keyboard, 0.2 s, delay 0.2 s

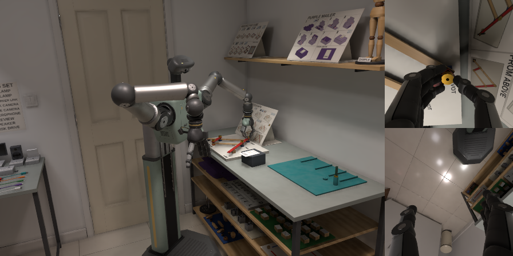R -6 505 1293, 0 100 -1, 52 1 85, 126, tips 0 -75 145, 23 74 147, 0 74 147, -23 74 147. L 393 729 2295, 0 100 -1, 98 0 19, 20, tips 0 17 145, 23 -14 145, 0 -20 147, -23 -14 145. Base. Camera 800, -1 27 96, 100 5 0

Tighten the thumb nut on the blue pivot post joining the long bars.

L> a1 s1 e23 x15 thumb 0 -1 -1 middle 0 1 0 ring 0 1 0
